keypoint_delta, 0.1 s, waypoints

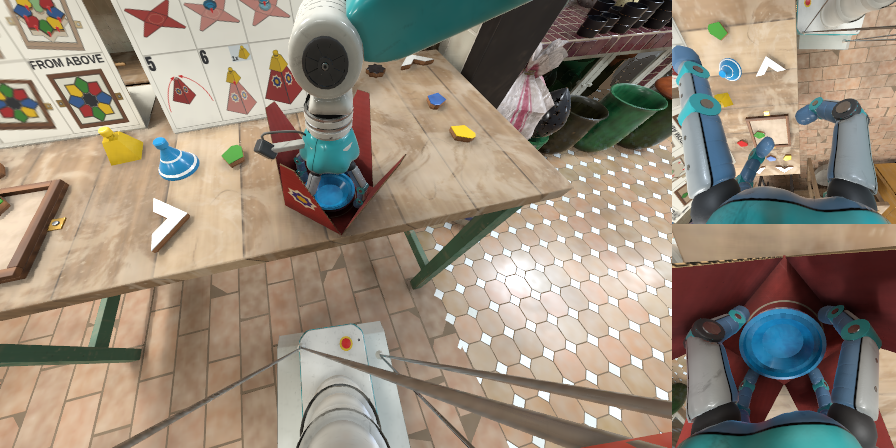R -10 312 257, -1 100 1, 52 0 85, 95, tips 0 -55 123, 54 0 123, 0 54 123, -54 0 123. L -288 13 147, -1 100 0, 80 1 -60, 36, tips 0 25 111, 95 0 110, 0 -25 111, -96 0 108. Base. Head -8 60. Camera 1154, 0 86 51, 100 0 0

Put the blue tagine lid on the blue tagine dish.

R499492500499501498504500505t500497500i503500500m500504500r497500500 L500500500497500503504500498t500499501i502500498m500500500r501500501 B499500500 E497499
